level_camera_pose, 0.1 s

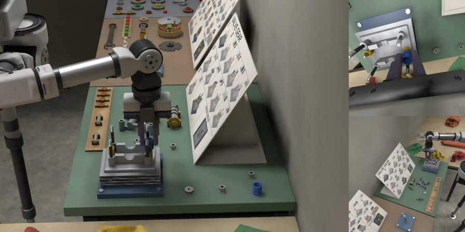R -71 772 1182, 0 100 0, 100 0 3, 22. Base. Camera 890, -1 51 86, 100 1 0
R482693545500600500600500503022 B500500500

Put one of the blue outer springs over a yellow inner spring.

R482694545500600500600500503000
